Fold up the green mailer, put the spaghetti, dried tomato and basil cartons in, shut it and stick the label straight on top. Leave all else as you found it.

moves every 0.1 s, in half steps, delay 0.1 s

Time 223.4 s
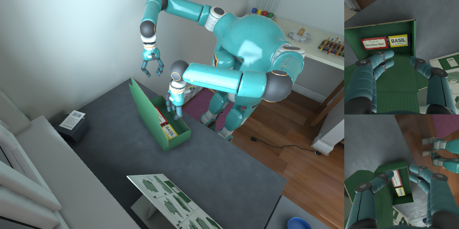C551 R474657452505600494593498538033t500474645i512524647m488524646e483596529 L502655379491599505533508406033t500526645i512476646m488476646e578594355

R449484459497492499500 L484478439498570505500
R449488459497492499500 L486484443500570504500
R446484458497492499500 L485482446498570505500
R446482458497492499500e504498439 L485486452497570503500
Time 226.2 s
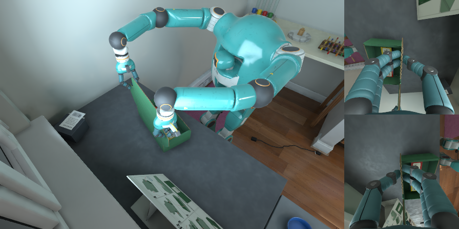C551 R447659430508599491588497548000t500491646i512508647m488508647e484604497 L494658354494599512418502443001t500509646i512491646m488492647e570605358

R511500504500536500500t500512493m500490495e498486521 L509500509497464499500t500495498i500501499m500504498e517488488
R512498501501538502500t500513494m500489495 L509500509498464501500t500489496i500503498m500508497e517486490
R512498501501538502500m500488495 L509498509500464500500t500484493i500506496m500511495e516488491
R514500502500536500500i500493497 L507502510500464500500m500512495
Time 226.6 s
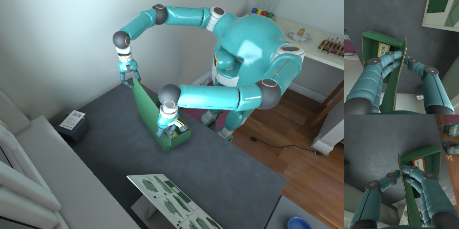C551 R449659431505599489597498524000t500492645i512506646m488509647e483601502 L496658356492599509436501424000t500510646i512495646m488492647e574603355

R516500502498536501500 L506502513500464500500
R516498502497538503500 L506498515499464503500m500513495
R518498501497538503500 L510500517498464505500
R520500500497536503500 L510500517496464506500
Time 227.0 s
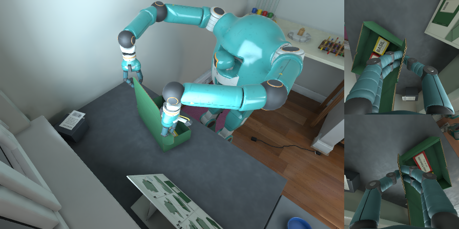C551 R452659432501599488600499497000t500492645i512505646m488509647e482600507 L497659358490599506458501409000t500509646i512495645m488492647e578601353

R522500499495536504500 L510500517496464506500
R522502499494536507500e502482519 L509502520497464508500
R522502499494536507500 L510502522498464510500
R522502499494536505500 L509502520498466510500e515484495
